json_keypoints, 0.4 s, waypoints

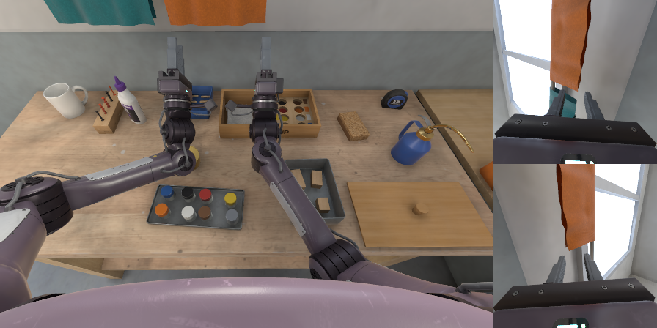R 671 -46 281, 72 0 69, -69 1 72, 35. L 672 175 278, 77 1 63, 63 -3 -77, 36. Base. Head 0 56. Camera 127 2 574, 56 0 -83, 0 -100 0
{"right": {"points": [584.5, -45.7, 198.3, 690.3, -46.0, 261.4, 651.8, -45.7, 301.4]}, "left": {"points": [579.1, 174.7, 202.1, 689.9, 174.6, 256.2, 654.2, 176.3, 299.8]}, "base": [0.0, 0.0, 0.000], "head": [-0.001, 0.978]}

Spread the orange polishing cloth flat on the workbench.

{"right": {"points": [631.9, -29.1, 209.1, 730.7, -28.8, 282.7, 688.3, -28.7, 318.6]}, "left": {"points": [632.5, 176.6, 205.6, 731.2, 176.4, 279.4, 688.1, 176.7, 315.7]}, "base": [0.0, 0.2, 0.000]}
